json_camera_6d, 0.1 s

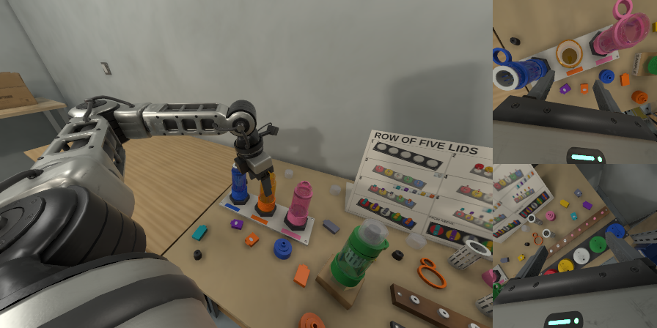R 551 163 60, 41 56 72, 59 44 -68, 110. L 39 56 481, 24 73 64, 47 49 -74, 73. Base. Head 44 33. Camera 1277, 0 -83 -55
{"right": {"position": [0.551, 0.163, 0.060], "rotation": [0.701, -0.698, 0.149, 0.585, 0.443, -0.679], "gripper": 0.110}, "left": {"position": [0.039, 0.056, 0.481], "rotation": [0.852, -0.472, 0.227, 0.467, 0.490, -0.736], "gripper": 0.073}, "base": [0.000, 0.000, 0.000], "head": [0.775, 0.583]}

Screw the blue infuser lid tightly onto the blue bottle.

{"right": {"position": [0.551, 0.163, 0.060], "rotation": [0.700, -0.698, 0.148, 0.586, 0.443, -0.678], "gripper": 0.110}, "left": {"position": [0.057, 0.086, 0.465], "rotation": [0.633, -0.569, 0.525, 0.765, 0.350, -0.541], "gripper": 0.073}, "base": [0.000, 0.000, 0.000], "head": [0.775, 0.583]}
